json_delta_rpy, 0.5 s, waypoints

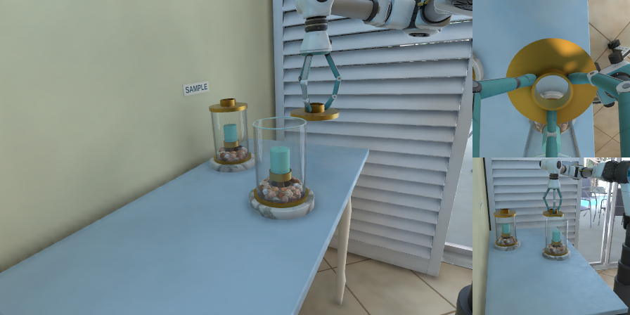R 290 -443 231, 0 -1 -100, -52 85 -1, 50, tips 0 -30 199, 28 17 199, -27 17 199. Base. Camera 340 391 370, 22 -92 -33, -98 -21 -7

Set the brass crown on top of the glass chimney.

{"arm": {"position": {"x": 57.5, "y": 104.2, "z": 69.6}, "rotation": {"roll": 0.1, "pitch": 0.2, "yaw": 0.1}, "grip": 0.20, "thumb": {"thumb_x": 0.0, "thumb_y": 21.7, "thumb_z": -5.8}, "index": {"index_x": -27.3, "index_y": -16.4, "index_z": -9.6}, "middle": {"middle_x": 27.3, "middle_y": -16.5, "middle_z": -10.0}}, "base": {"forward": 0.0, "left": 0.1, "turn_left": 0.0}}
